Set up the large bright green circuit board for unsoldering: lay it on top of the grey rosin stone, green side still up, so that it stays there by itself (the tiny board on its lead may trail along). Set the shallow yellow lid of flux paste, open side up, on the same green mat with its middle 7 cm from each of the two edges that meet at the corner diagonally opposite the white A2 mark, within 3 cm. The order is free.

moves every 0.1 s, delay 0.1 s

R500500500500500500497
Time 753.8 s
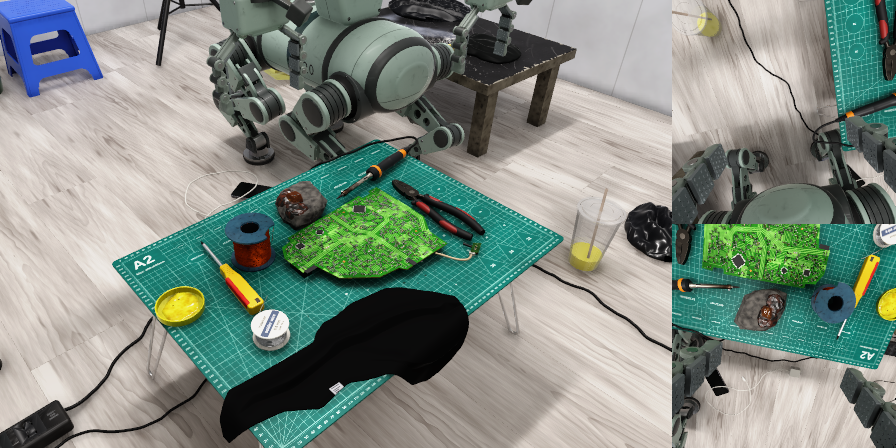C539 R473594441500600500425500434116e404538491 L568604500500600500425500434116e616553570

R496505493500503500500
R490513481499507499493
R484521471498511498500
R481525465497513498496
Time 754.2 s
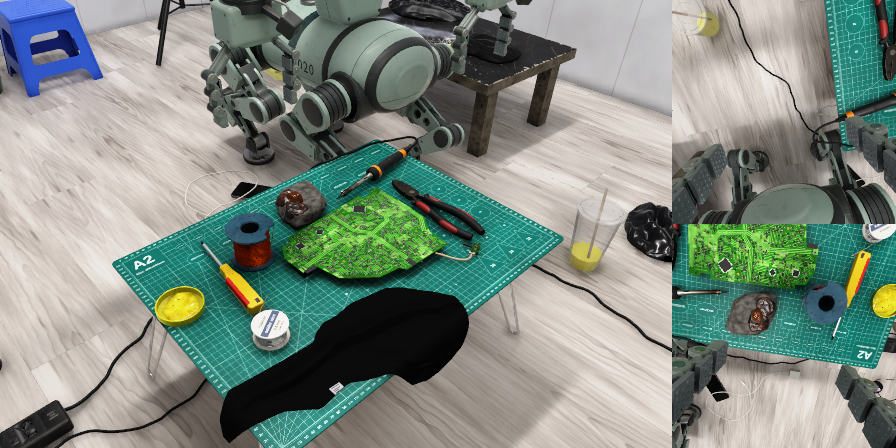C539 R469600434501600499419500442109e404538491 L568604500500600500425500434116e616553570

R480526462497514499500
R480526461497514499496
R480526460496514499500
R480527461496514499495
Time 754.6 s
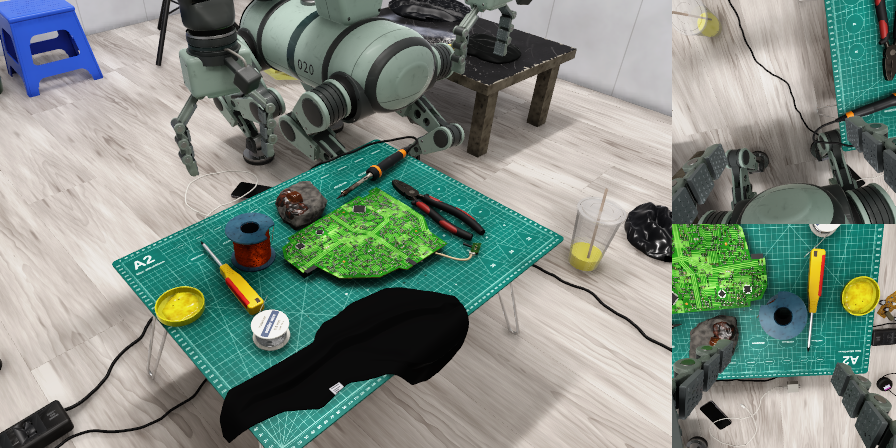C539 R461610420502600496409500458101e406538489 L568604500500600500425500434116e616553570

R480527461496515499500
R480527461496515499496
R479527461496514499500
R479527461496514500497
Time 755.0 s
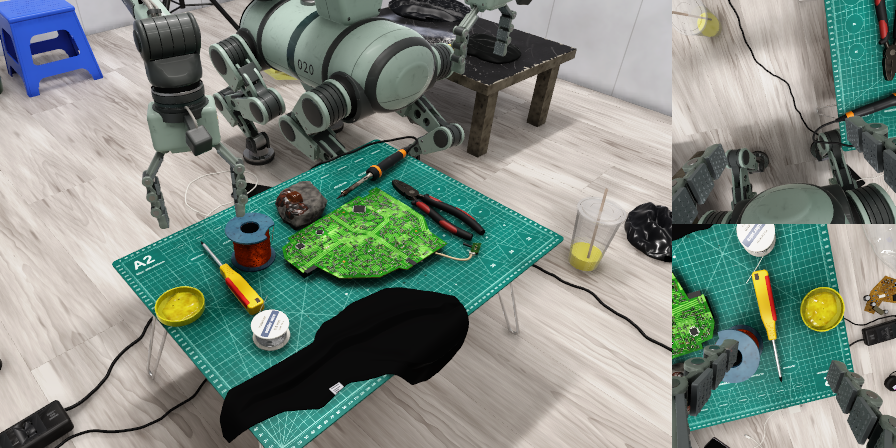C539 R452621403503600491402501479093e414550486 L568604500500600500425500434116e616553570

R482524465496513500500
R485520470496511501500
R490513480497508501500
hold
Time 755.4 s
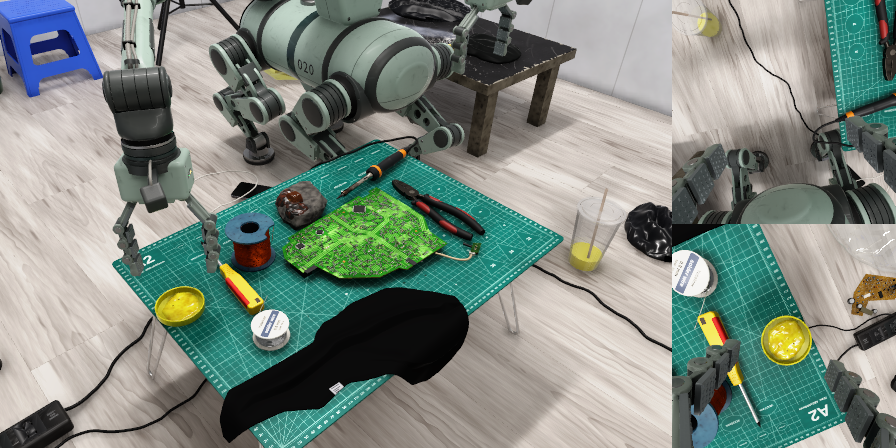C539 R444632388501599487400501497090e429558479 L568604500500600500425500434116e616553570

R499501498
R500500499
hold
R500507500
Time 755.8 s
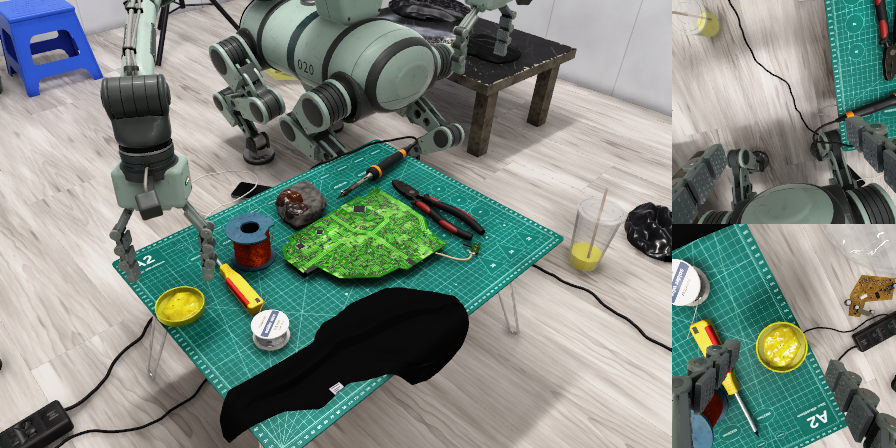C539 R443632388500599486400500498090e429558479 L568604500500600500425500434116e616553570

R500517500
R500524500
R500524500
R500521500
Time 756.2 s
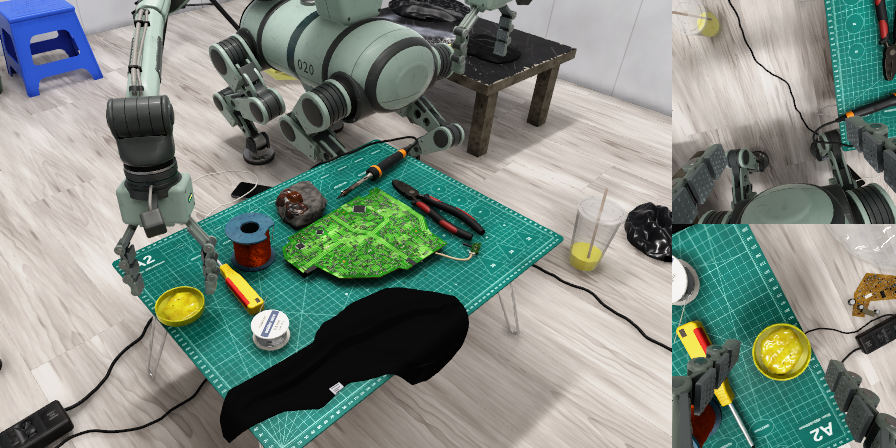C539 R443640388500599486400500498090e432561479 L568604500500600500425500434116e616553570

R500516500
R500509500
R500503500
hold
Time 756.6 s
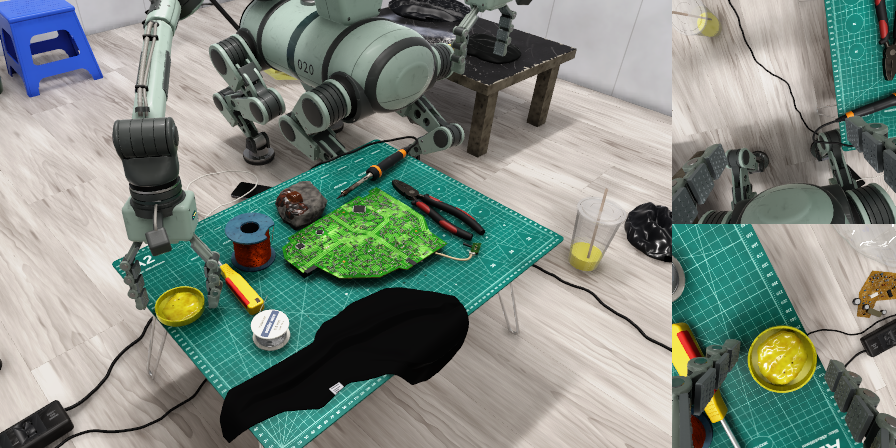C539 R443646388501599486400500498090e436563478 L568604500500600500425500434116e616553570

R500500500500500500468
hold
hold
hold
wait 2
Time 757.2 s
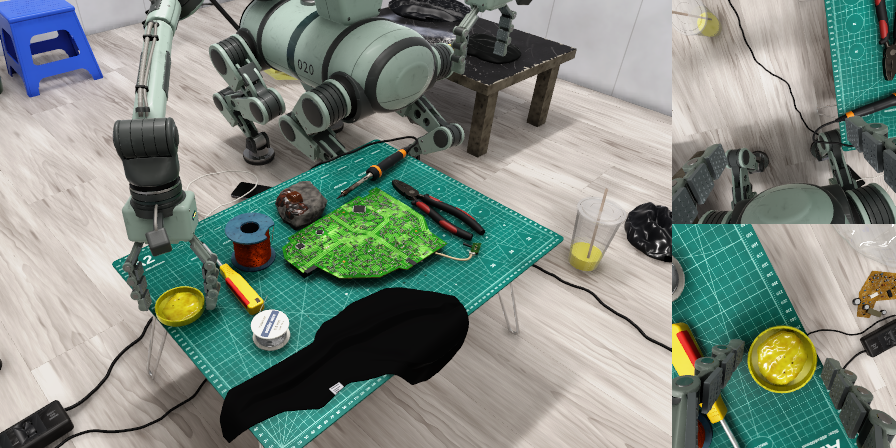C539 R443646388500599486400500498077e436563478 L568604500500600500425500434116e616553570

hold
hold
hold
hold
R500484500
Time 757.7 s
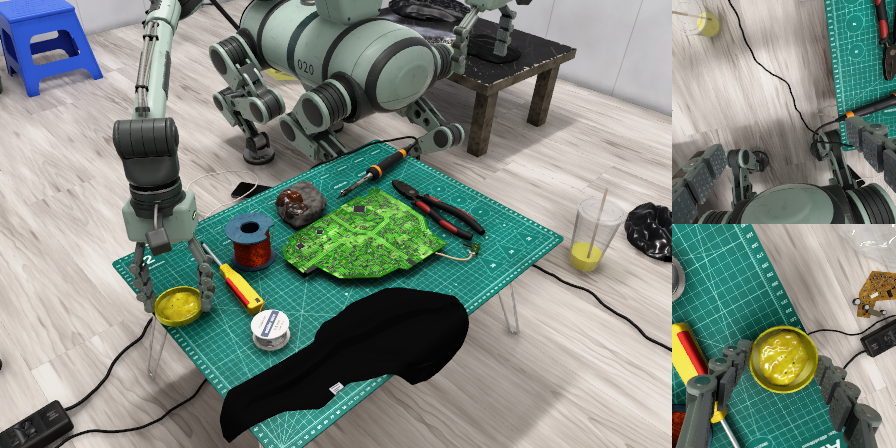C539 R443646388501599486400500498068e436563478 L568604500500600500425500434116e616553570

R502467501500499500500
R511458504500496500500
R523461507500493500500
R535472511501488500500
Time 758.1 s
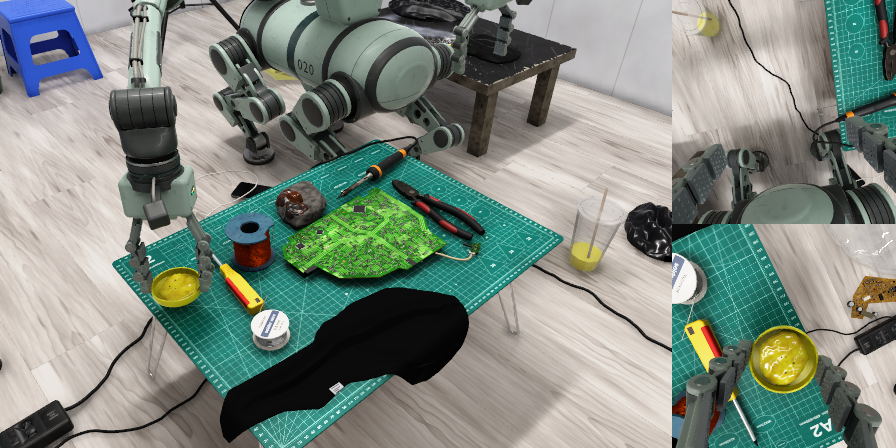C539 R445634388501599486400500495068e429560480 L568604500500600500425500434116e616553570

R545486515501485499500
R550496516501484499500
R551500516501484500500e509505498
R551501516500483499500
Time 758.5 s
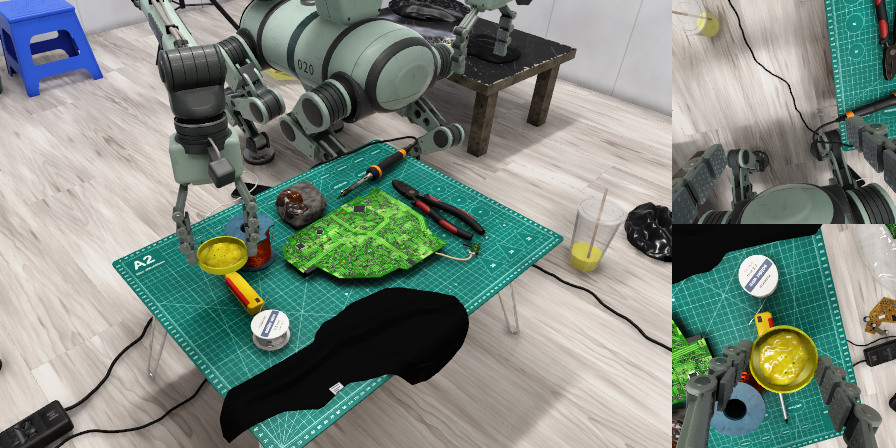C539 R463626394503599486403500475068e428560481 L568604500500600500425500434116e616553570

R550500517500483499500
R550500516501484499500
R550500516500484500500
R550501516500483500500
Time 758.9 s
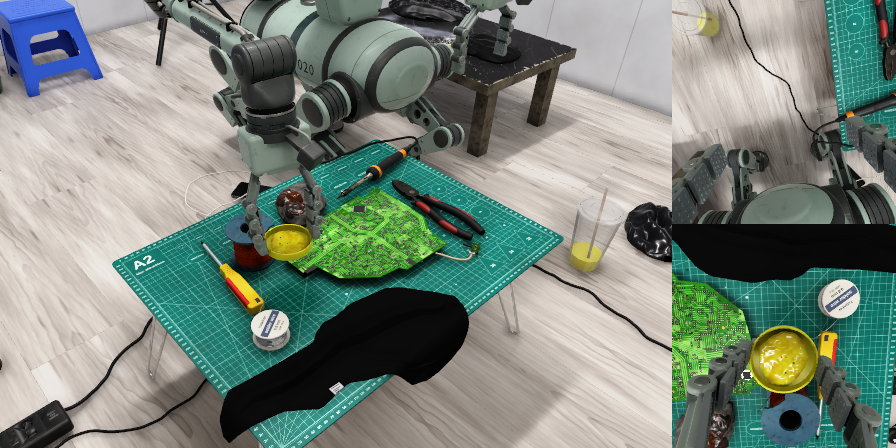C539 R486626401507599488412500452068e434563479 L568604500500600500425500434116e616553570

R550501516500484499500
R550501516501484499500
R549501516500484500500
R549500516500484500500
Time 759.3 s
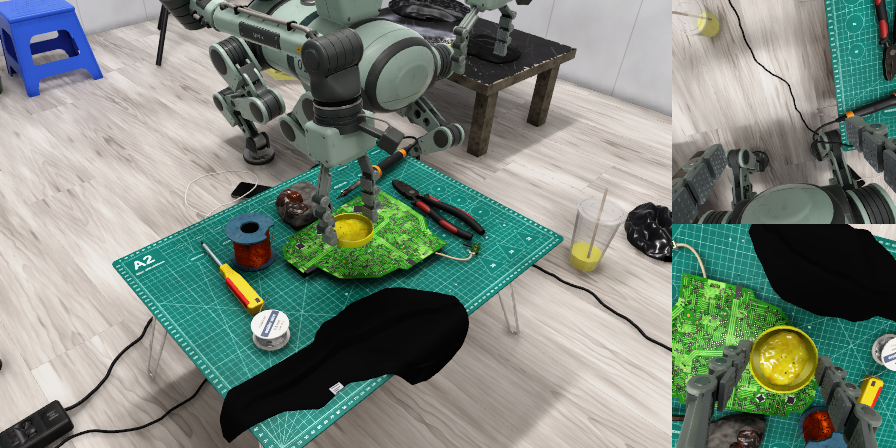C539 R508626408510599490427500431068e445567477 L568604500500600500425500434116e616553570

R550500517500483499500
R549501516500484499500
R549501516500484499500
R550500516500484500500
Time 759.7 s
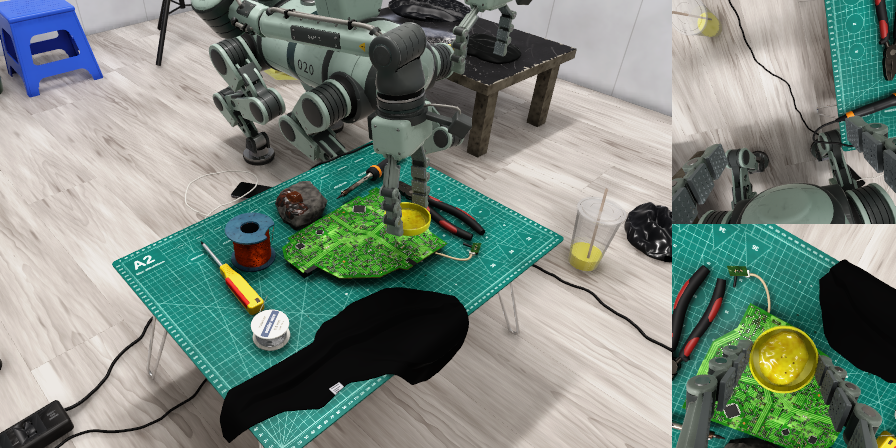C539 R530627415512599493447500415068e458569475 L568604500500600500425500434116e616553570

R550500516499484500500
R549500516499484499500
R549501516500484499500
R548503516500484500500
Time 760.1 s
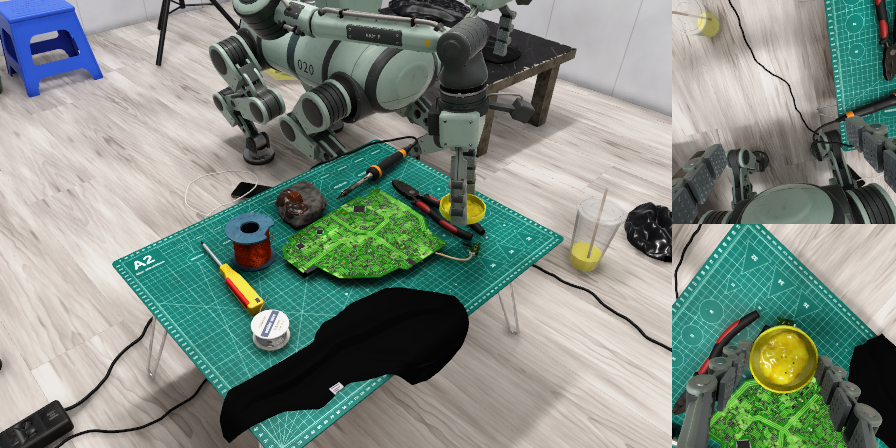C539 R552627422513599496470500405068e475570475 L568604500500600500425500434116e616553570

R545507515499485500500
R534517511499489499500
R522526507500493499500
R509531503
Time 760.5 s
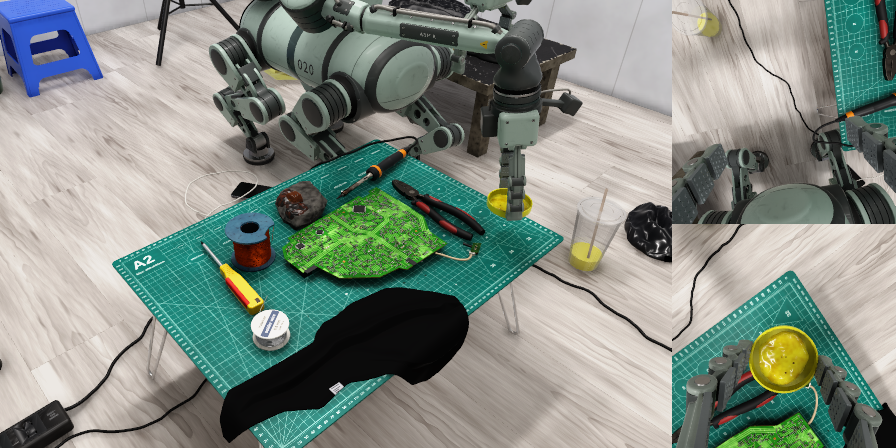C539 R571631428514599499491500400068e492568477 L568604500500600500425500434116e616553570

R502531500
R499526500
R499517500
R499508500499500500500
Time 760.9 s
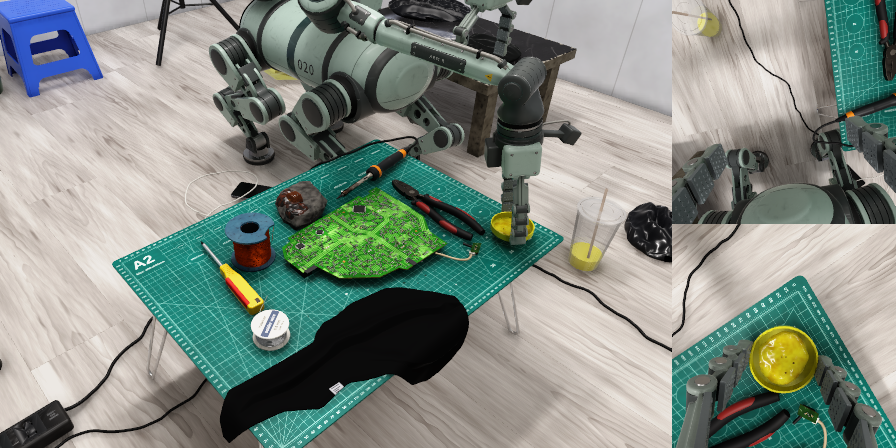C539 R573644429514599500494501400068e498569480 L568604500500600500425500434116e616553570

hold
hold
hold
hold
R500501500500500501514
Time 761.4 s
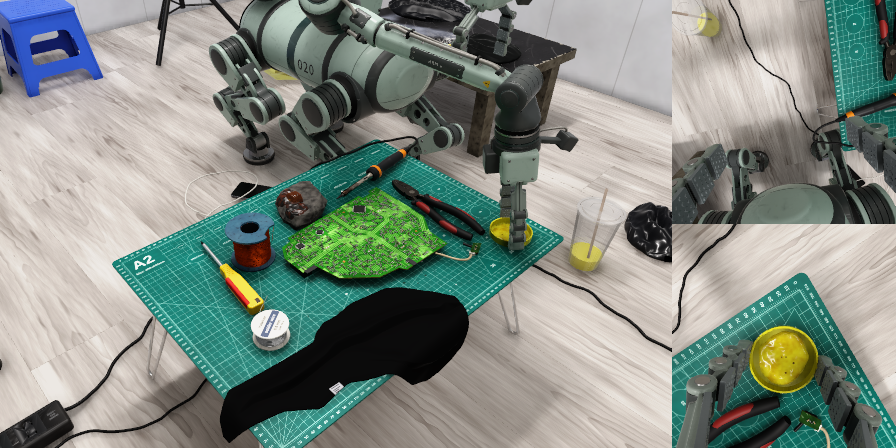C539 R573646429514599499494500400068e498570481 L568604500500600500425500434116e616553570

hold
R500501500500500500500
hold
R500500500
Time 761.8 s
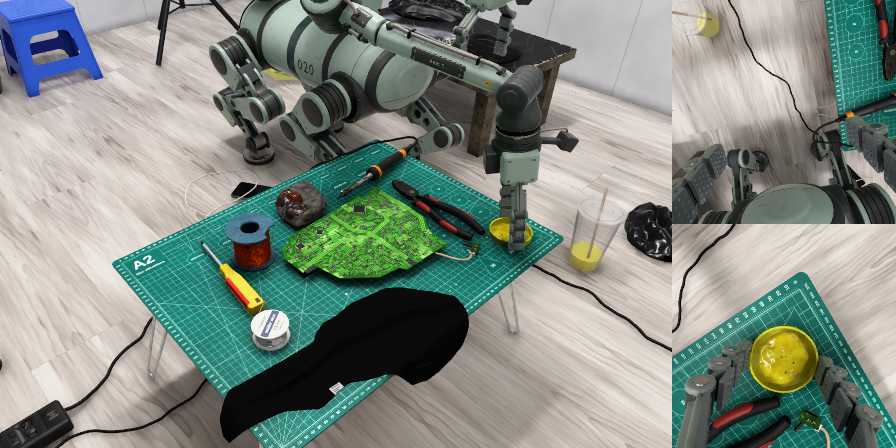C539 R573646429514599499494500400077e498570481 L568604500500600500425500434116e616553570

hold
hold
hold
R500483500
R497466499500499500500
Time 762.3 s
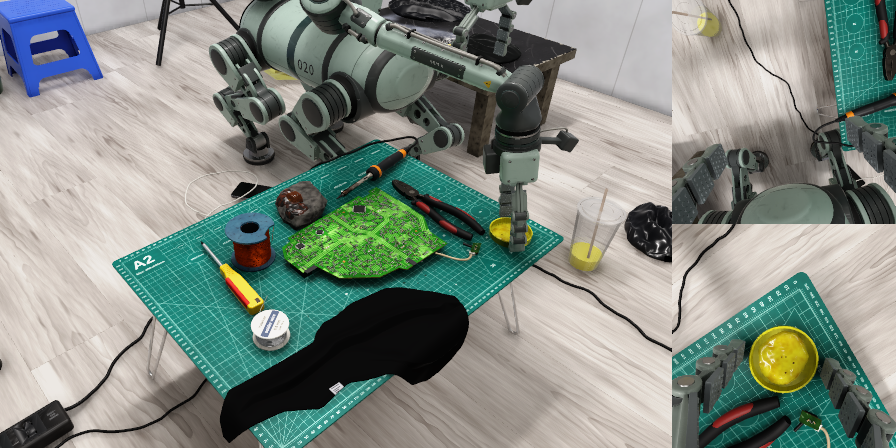C539 R573646429514599499494500400082e498570481 L568604500500600500425500434116e616553570

R487458497500497501500e479491486
R475462496501494503500
R462475493501491505500
R452489492500488506500
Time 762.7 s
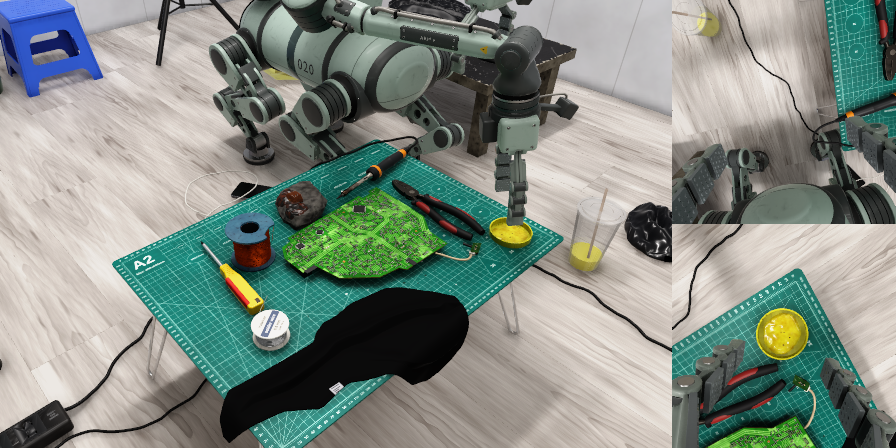C539 R568630428512599499498499400082e489567476 L568604500500600500425500434116e616553570

R447498491500487506500
R447500490500487507500
R447500491500487507500
R447500491499487506500
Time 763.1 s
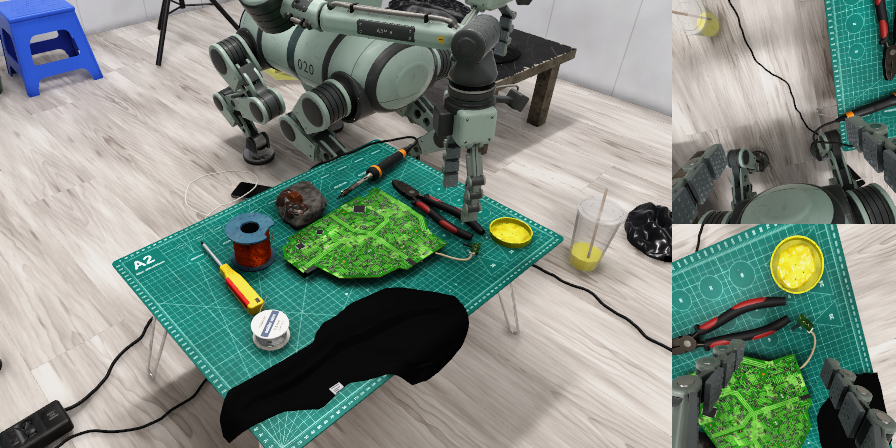C539 R545627424503600500517499401082e473566473 L568604500500600500425500434116e616553570

R447500491499487506500
R448500490499488507500
R448500490498488507500
R447500490498487506500
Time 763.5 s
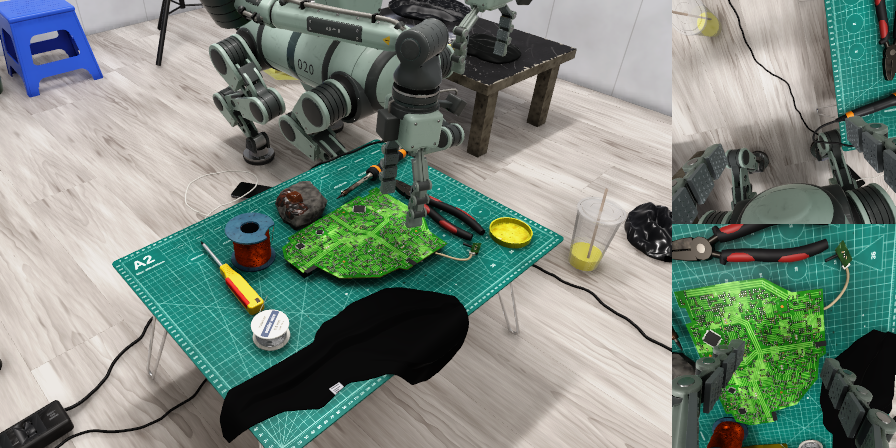C539 R522627420494600497536500407082e457564472 L568604500500600500425500434116e616553570

R447500490498487506500
R449500491497488505500
R455500492497490505500
R464500493498491504500
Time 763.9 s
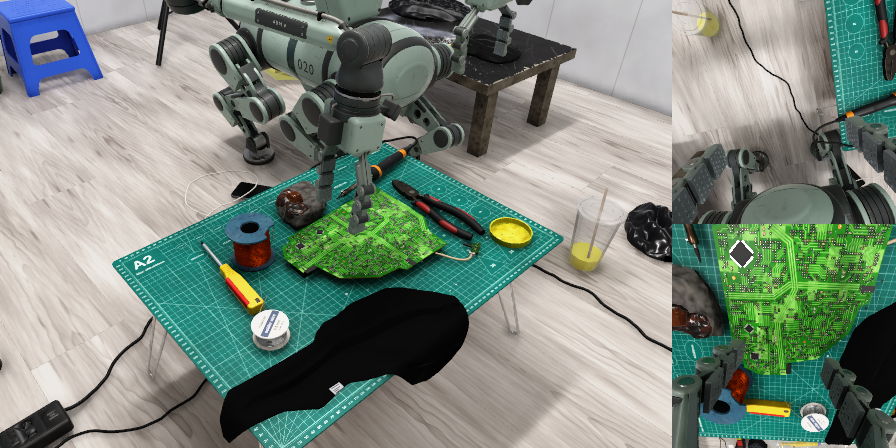C539 R499627416487599491554499416082e440558474 L568604500500600500425500434116e616553570

R480500496499495502500
hold
R500500500
hold
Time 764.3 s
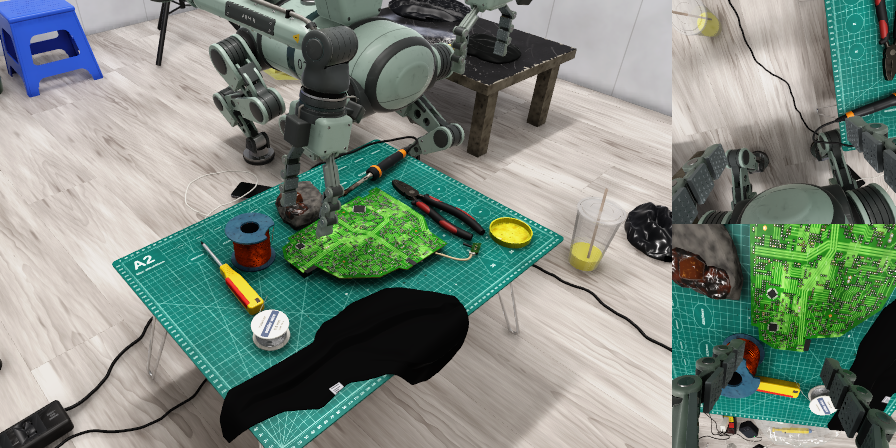C539 R489627414484598488560500420082e433555475 L568604500500600500425500434116e616553570

R500502499
R498512498
R495522497
R492527496
R492525495
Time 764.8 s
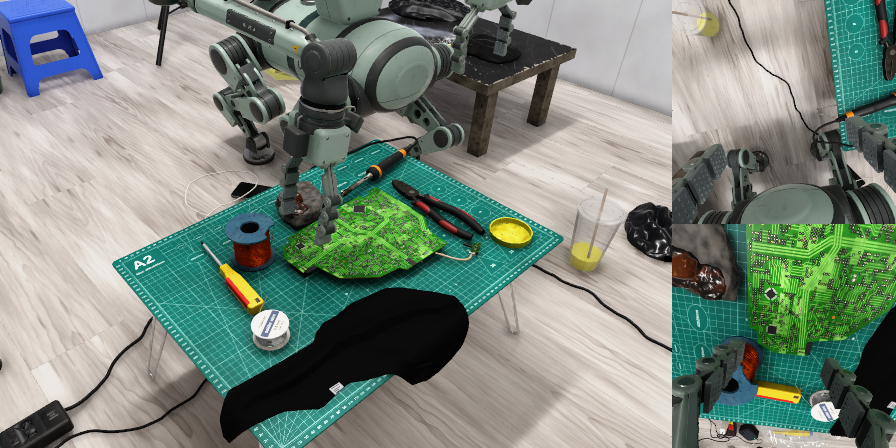C539 R488632414484598488560500420082e434557476 L568604500500600500425500434116e616553570

R494522496
R495519497e501502501
R496516498
R497512498
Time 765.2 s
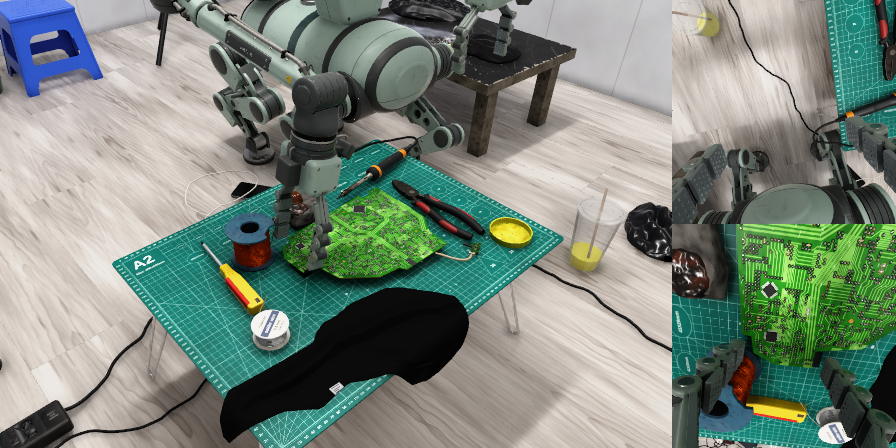C539 R485642412484598488560500420082e436559476 L568604500500600500425500434116e616553570

R498507499
hold
hold
R499500500500499500460
R499500500500499500460
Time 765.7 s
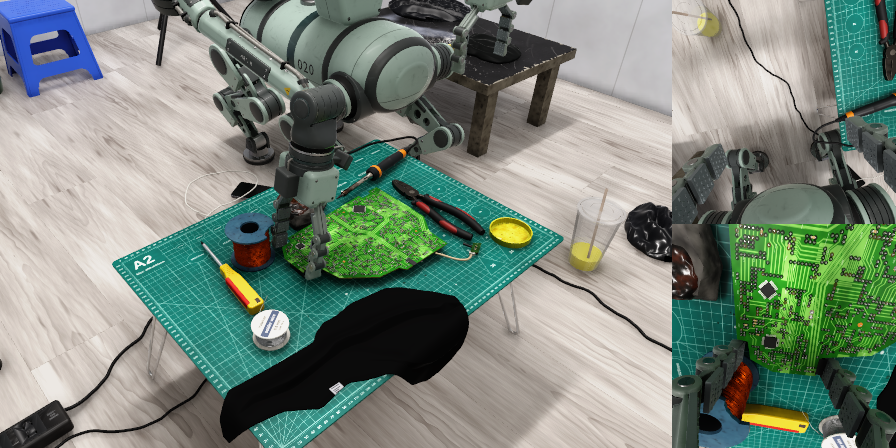C539 R484645411484598488560500420082e437560476 L568604500500600500425500434116e616553570

R499500500500500500460
R499500499500500500460
R500500500500500499460
R500500500500500500490
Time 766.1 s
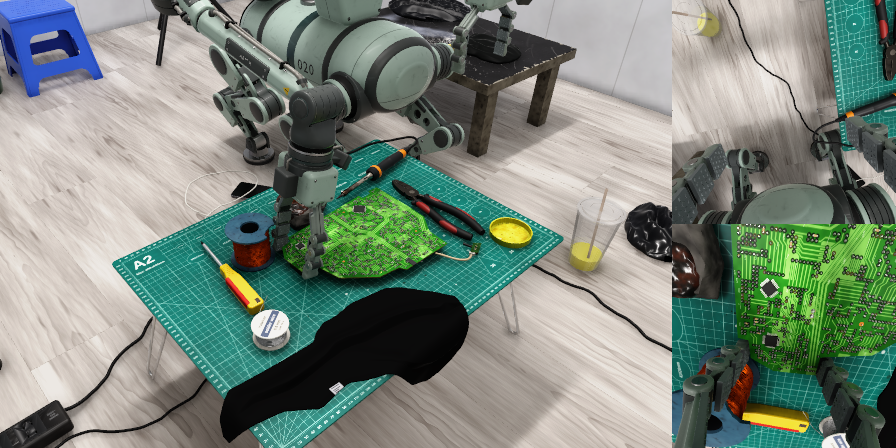C539 R484645411484598488561500420070e436560476 L568604500500600500425500434116e616553570

R501500500500500500490
R501501500500500500490
hold
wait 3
R503491501498500505500
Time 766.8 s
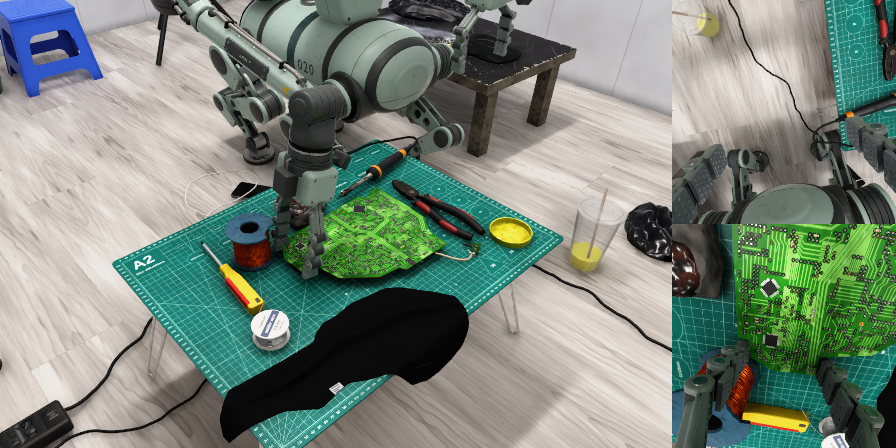C539 R484645411484598488561500421070e436560476 L568604500500600500425500434116e616553570

R506481502496500511500
R508472502495500515500
R507469502495500516500
R507469503494501517500
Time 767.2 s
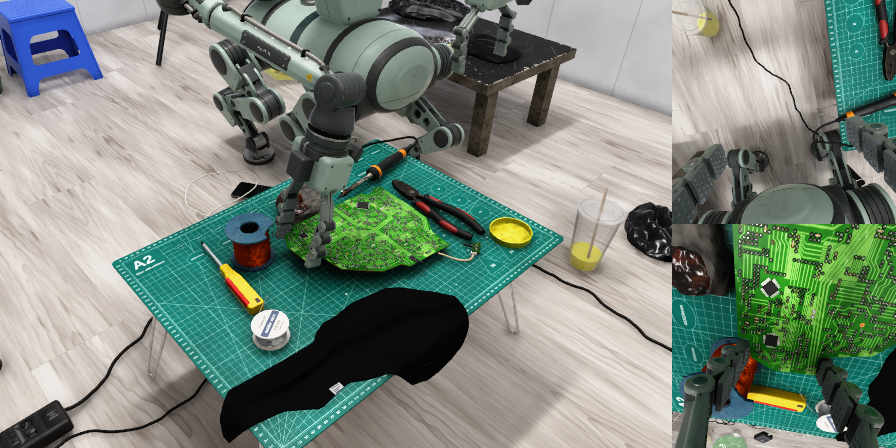C539 R486638412471594483561505421070e440560475 L568604500500600500425500434116e616553570

R505469505494503517500
R499471508495506516500
R493473512495509514500
R489478517496512512500
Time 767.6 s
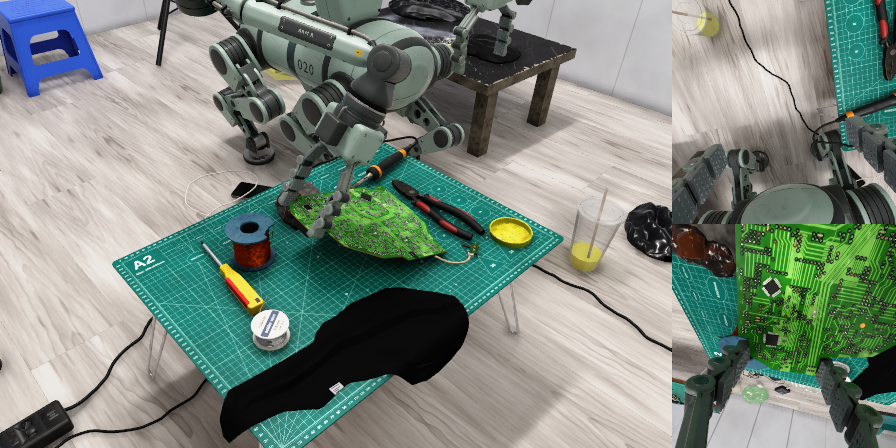C539 R488625414448582477555512417069e448559472 L568604500500600500425500434116e616553570

R486482520497514510500e504495496
R485488523499516508500e500479491
R483491525500518505500e498468487
R482493527501519504500e496467489
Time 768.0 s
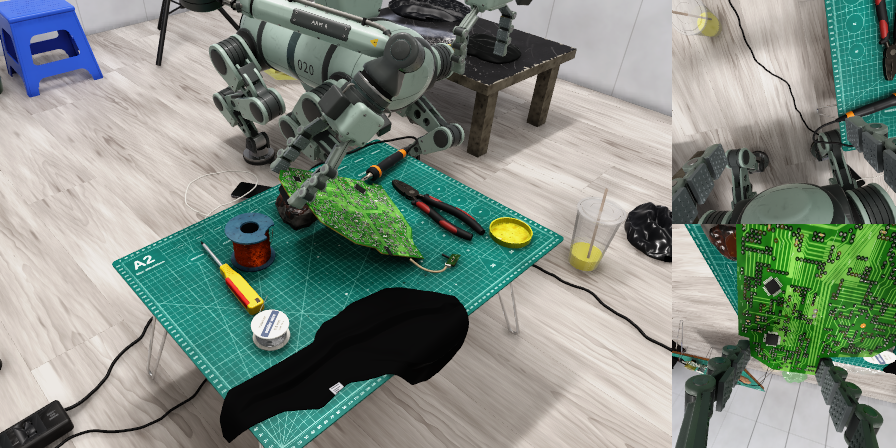C539 R482617423432572485536515408069e449555469 L568604500500600500425500434116e616553570

R482496529501519503500e494472492
R483497530501519502500e491480496
R484498530501519501500e489486499
R485498531501519501500e487489501
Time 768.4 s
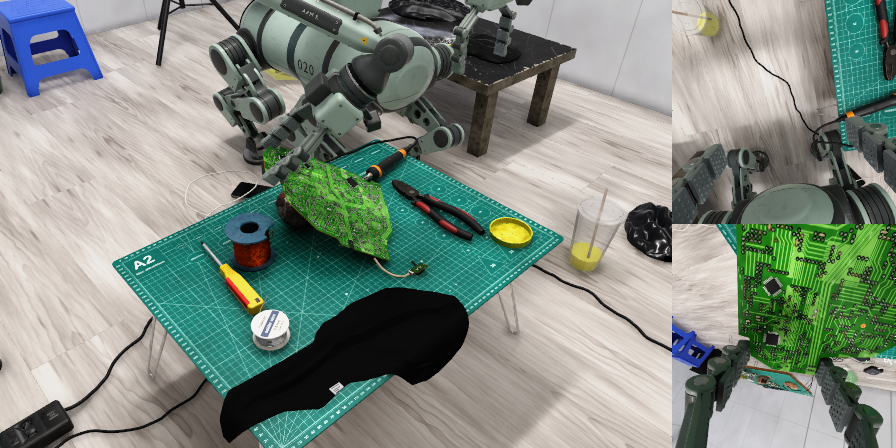C539 R475615436427569505508516402069e447544466 L568604500500600500425500434116e616553570

R487499531501519500500e484491503
R487500532501519500500e484490503
R488500533501519500500e484487503
R488500533501519500500e481488505
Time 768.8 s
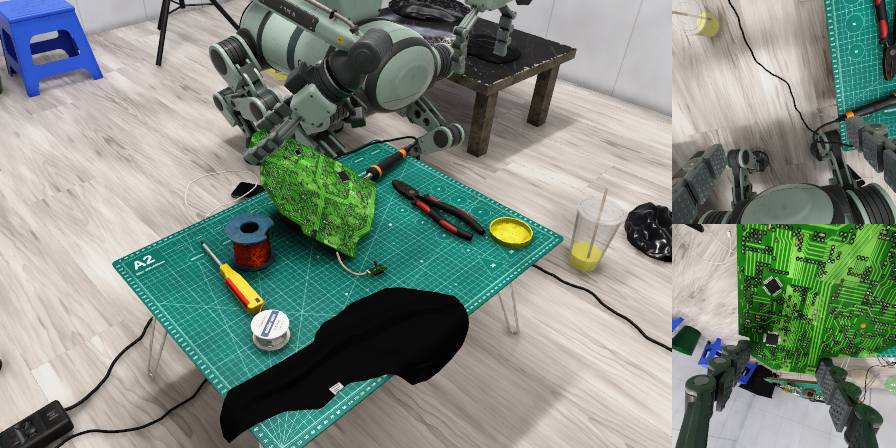C539 R469615449431568525481516403069e440539467 L568604500500600500425500434116e616553570

R490500532501518500500e480493507
R492500527501516500500e482495507
R494500520501512500500
R497500511
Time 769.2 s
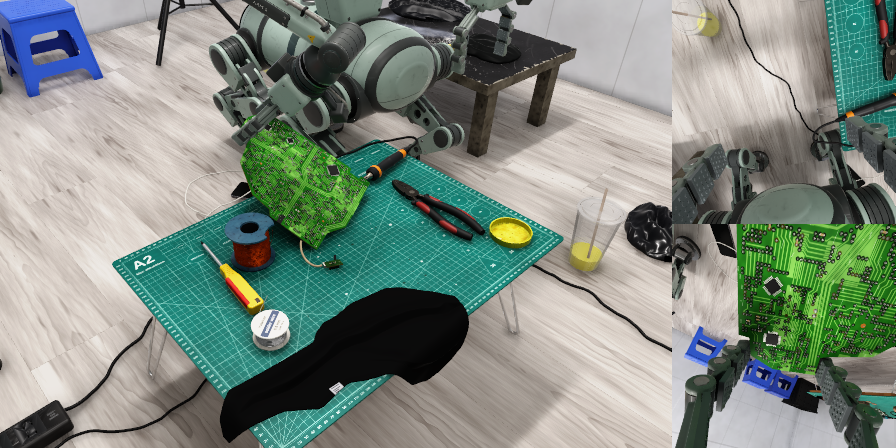C539 R465614463440568541457516411069e432535469 L568604500500600500425500434116e616553570

R499500504500502500500
hold
hold
R496505502500499495500
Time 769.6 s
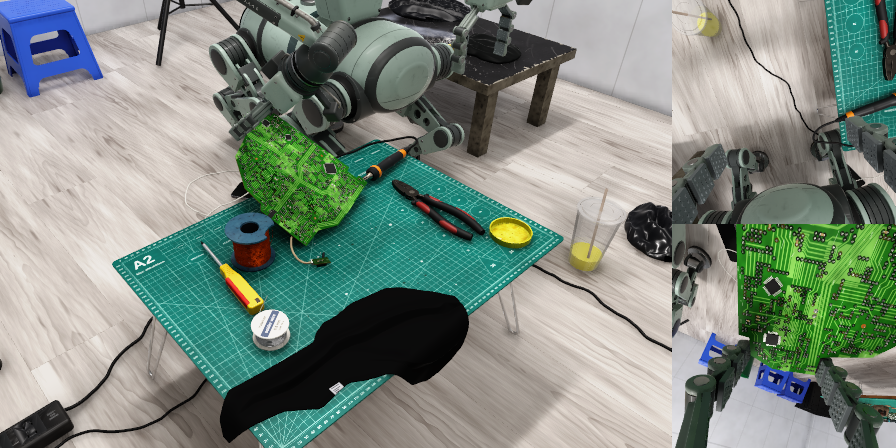C539 R464614465442568545452516414069e430535470 L568604500500600500425500434116e616553570

R492511503499498489500
R491515504497498487500
R491517504496497487500
R492519503494497487500
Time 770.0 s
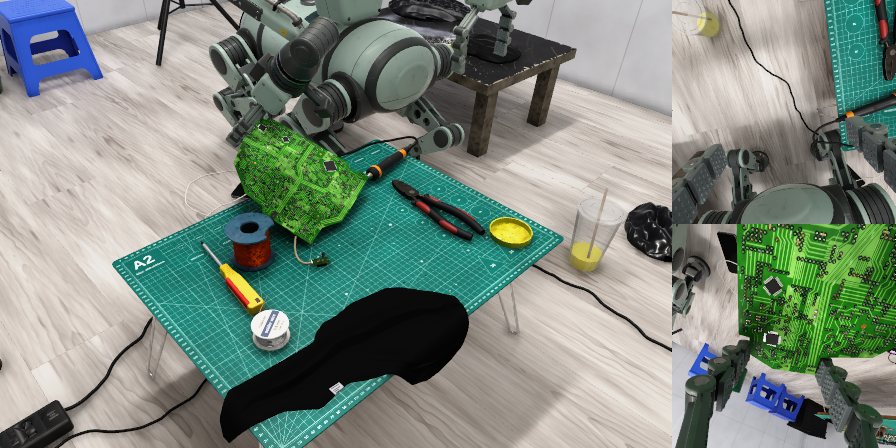C539 R460620467452578540457519412069e421532475 L568604500500600500425500434116e616553570

R493521503492498488500
R494520503490498490500
R495519503489498491500
R497519503488498493500
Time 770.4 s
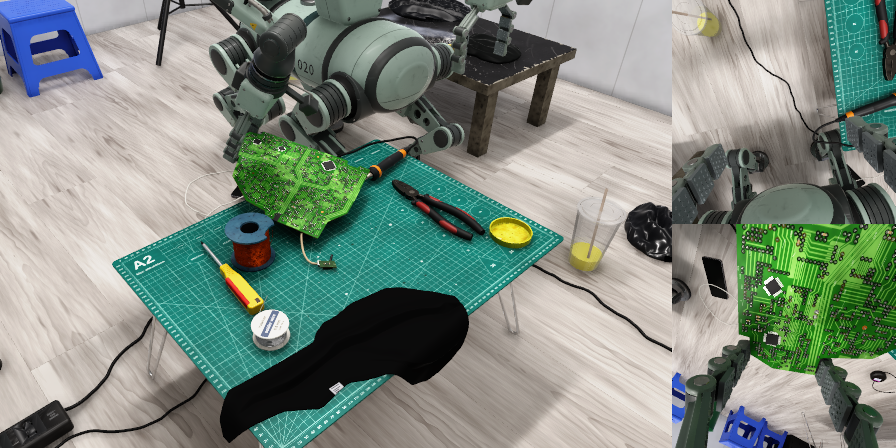C539 R458628468463588529463515408069e414529480 L568604500500600500425500434116e616553570

R497518502488499494500
R498516502488499494500
R499514501489499495500
R499513501489500496500
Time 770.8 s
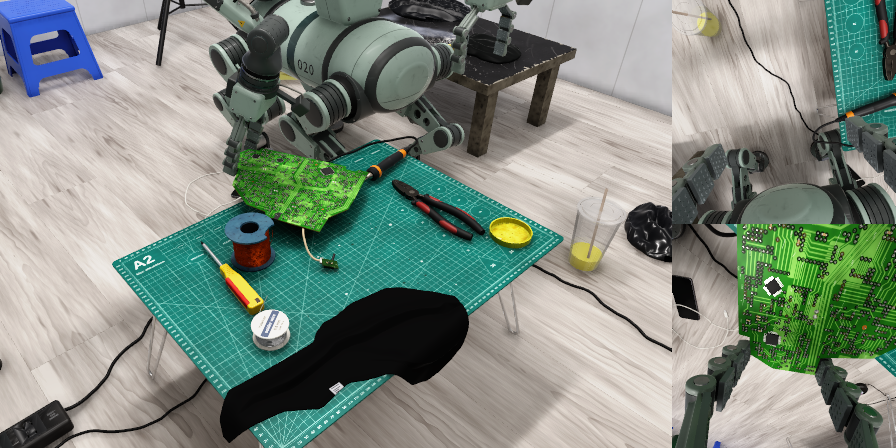C539 R456637469472596509466499406069e409526484 L568604500500600500425500434116e616553570

R499511501489500496500
R499509501491500497500
R500507500493500498500
R500504500496500499500
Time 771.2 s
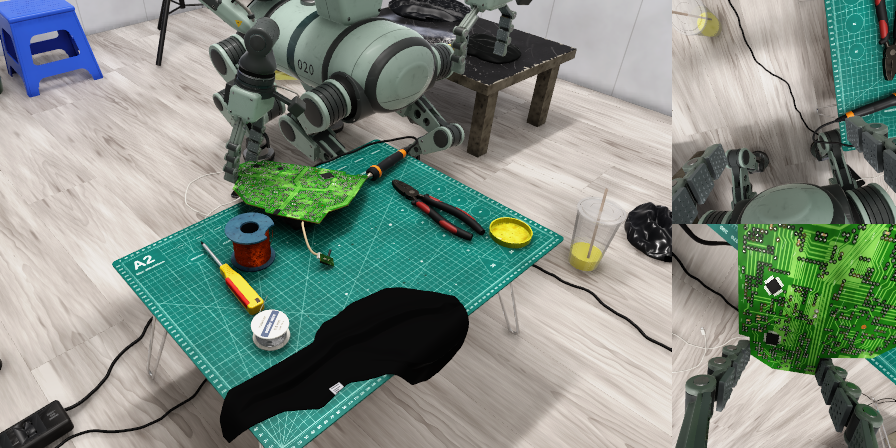C539 R456641469477597495466487407068e407526486 L568604500500600500425500434116e616553570

hold
hold
hold
R500500500500500500515
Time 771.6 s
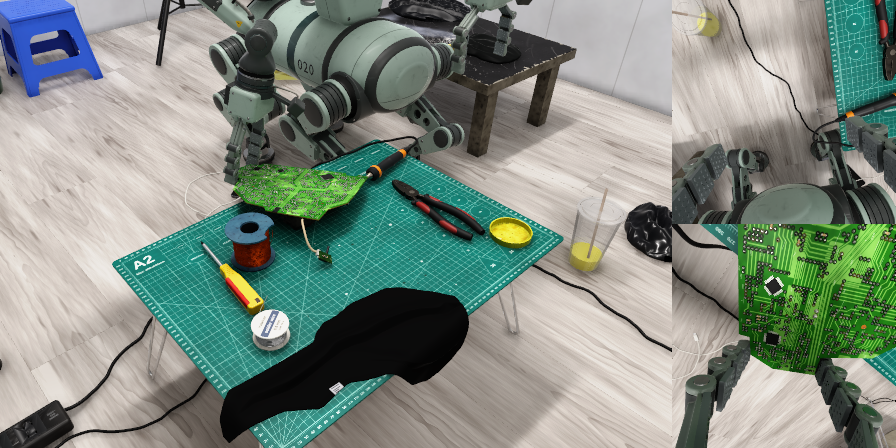C539 R456642469478597492465484408068e407526486 L568604500500600500425500434116e616553570

hold
hold
hold
hold
hold
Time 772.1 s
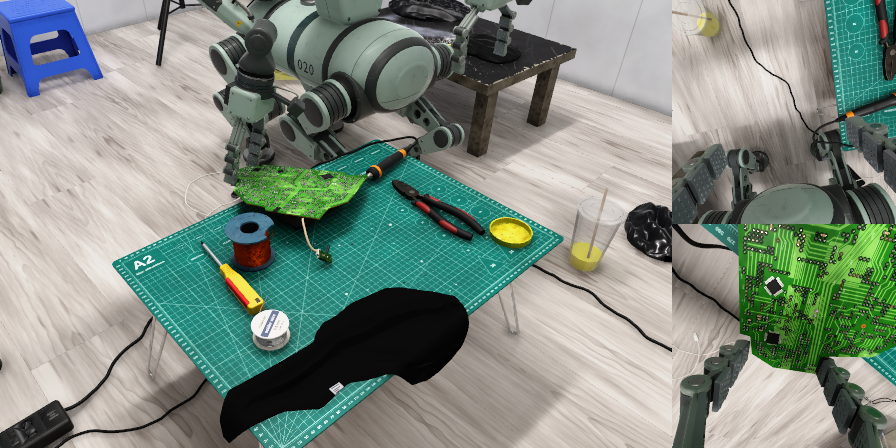C539 R456642469478597492465484408078e407526486 L568604500500600500425500434116e616553570

R501496500
R503487501
R505478501
R507474500
